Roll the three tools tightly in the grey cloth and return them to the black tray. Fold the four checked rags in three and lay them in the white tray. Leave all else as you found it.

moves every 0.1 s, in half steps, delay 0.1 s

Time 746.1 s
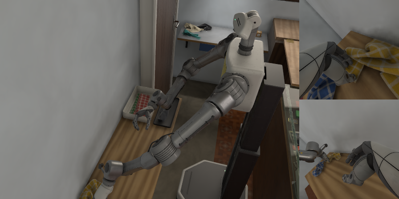C541 R495799530502547412400500498036t514524634i525576635m507577635r488577632e579759636 L442836426500600500554500584030t515473634i524427636m507426635r489426631e523728431

L503502503497500503500t500499500i501502500m500501500
L503502503493500506500t501495500i500505500m500504500r500504500
L503500503495500503500i500506500m500504500
Lt501495500i500506500m500504500r500505500
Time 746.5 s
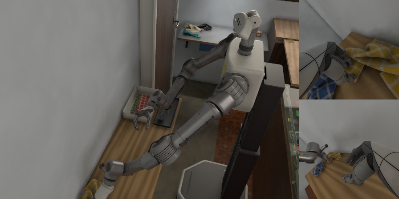C541 R495799530502547412400500498036t514524634i525576635m507577635r488577632e579759636 L442837426498600497554504584024t515470634i525430636m507429635r489428631e523729431

Lt501496500i500506499m500504500r500505500
Lt501496500i500506499m500504500
Lt501496500i500506500m500504500r500505500
Lt501496500m500504500r500505500
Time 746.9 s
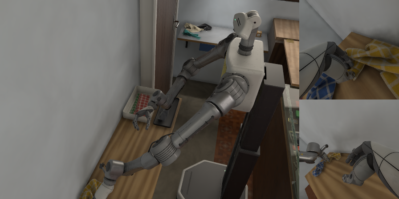C541 R495799530502547412400500498036t514524634i525576635m507577635r488577632e579759636 L442837426498600496554504584013t516465634i525437635m506434635r489434631e523729431

Lt501496500i500505500m500504501r500505500
Lt501496500i500506499m500504500r500505500
Lt501496500i500506499m500504500r500505500
Lt501496500i500505499m500504500r500505500
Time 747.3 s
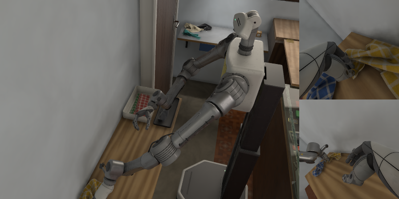C541 R495799530502547412400500498036t514524634i525576635m507577635r488577632e579759636 L442837426498600496554504584003t517460634i525443635m507439635r489440631e523729431

L505500503t501496500i500504500m500504501r500505500
Lt501495500i500504500m500504501r500505500
Lt501494500i499504499m500505500r500504500
Lm500503500r500503500
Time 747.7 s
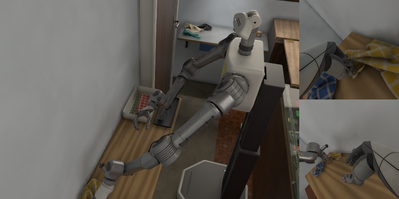C541 R495799530502547412400500498036t514524634i525576635m507577635r488577632e579759636 L442836426498600496554504584000t517459635i526445636m507443636r489447631e523729431

Lt501488496i498507497m500504498
Lt503479492i496512495m499506497
Lt503472488i495516493m499508496
L504500501t503473489
L504496501t503475489
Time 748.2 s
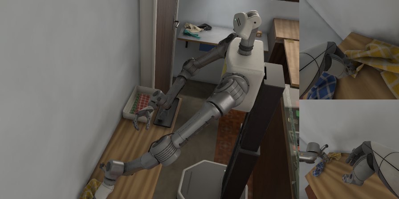C541 R495799530502547412400500498036t514524634i525576635m507577635r488577632e579759636 L442836426498600496554504584000t517456635i523444636m506445635r489449631e523729431

L505490503t503475489
R502498501 L505484503t503475490
L505476505t503475490
L507468504t503475490
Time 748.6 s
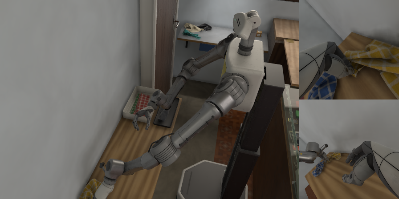C541 R495799530502547412400500498036t514524634i525576635m507577635r488577632e579759636 L443835427498600497554504584000t517456635i518443636m506446635r489449631e524727430

L508460506t503475489e493470487
L508454508t503475489
L508454506t503475489
L507462504t503475490
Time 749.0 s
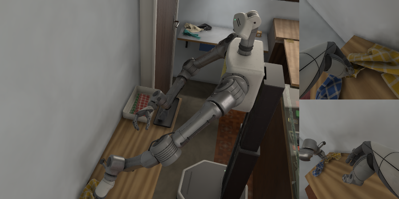C541 R495799530502547412400500498036t514524634i525576635m507577635r488577632e579759636 L444827428498600496554504584000t517455635i518443636m506446635r489449631e523721426

L505474505t503475490
Lt503475490
Lt503475489
Lt503475489
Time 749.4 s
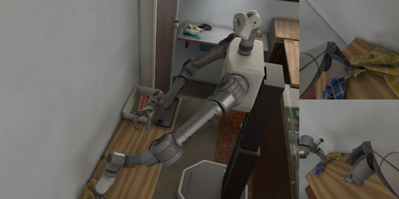C541 R495799530502547412400500498036t514524634i525576635m507577635r488577632e579759636 L444822428498600496554504584000t517455635i518443636m506446635r489449631e524717423

Lt503475489
L504492501t503475489
L505478505500502500500t503475490
L504464509500506500500t503475490
L506452515500508500500t503475489
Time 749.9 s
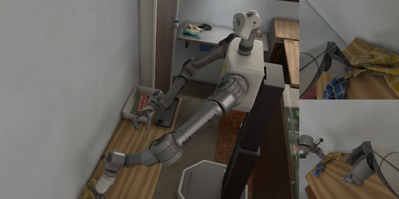C541 R495799530502547412400500498036t514524634i525576635m507577635r488577632e579759636 L445820429498600497554504584000t517455635i518443636m506446635r489449631e524715422

L507442519502508499500t503475489
L509436525501510498500t503475489e500454485
L509432527501512498500t503475489e502452485
L512430528502514499500t503475489e508454481
